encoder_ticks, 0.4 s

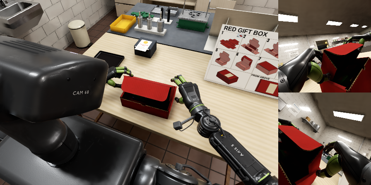R joints 25 67 -45 128 -26 -12 91, 464 -134 992, 58 53 -62, 50 36 78, 71, tips 16 2 124, 23 89 125, 6 88 125, -10 40 66, -22 39 59. L joints 21 60 -43 120 26 5 46, 451 102 974, 41 -73 -54, -53 29 -80, 48, tips 14 -17 124, 24 -83 125, 6 -78 125, -10 -41 64, -22 -39 58. Torso joints 406. Base. Camera -20 -199 1549, 57 29 -77, 40 -92 -5
2331,2806,1533,3500,1758,1915,3086,71,16,2,124,23,89,125,6,88,125,-10,40,66,-22,39,59,2286,2732,1554,3416,2346,2102,2572,48,14,-17,124,24,-83,125,6,-78,125,-10,-41,64,-22,-39,58,406,0,0,2048

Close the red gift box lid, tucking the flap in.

2607,2864,1378,3624,2103,1650,2957,68,16,5,124,23,88,126,6,88,125,-10,40,67,-21,40,59,2364,2779,1482,3443,2346,2054,2586,46,15,-17,124,24,-80,125,6,-77,125,-10,-41,65,-21,-40,58,406,0,0,2048
